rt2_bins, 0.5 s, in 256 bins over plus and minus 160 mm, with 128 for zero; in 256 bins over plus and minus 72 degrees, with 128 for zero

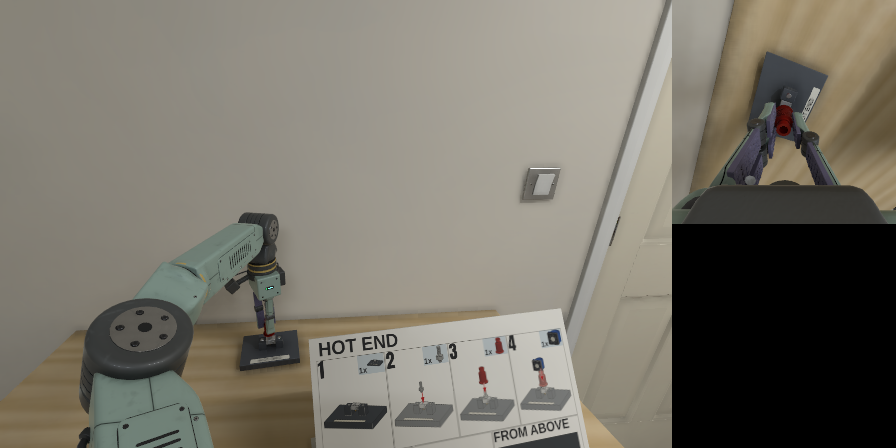R 881 72 890, 0 -1 -100, -92 -39 0, 20. Base. Camera 248 -12 1372, 93 -12 -34, -13 -99 0

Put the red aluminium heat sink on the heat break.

0 128 128 128 128 128 26 255 128 128 128
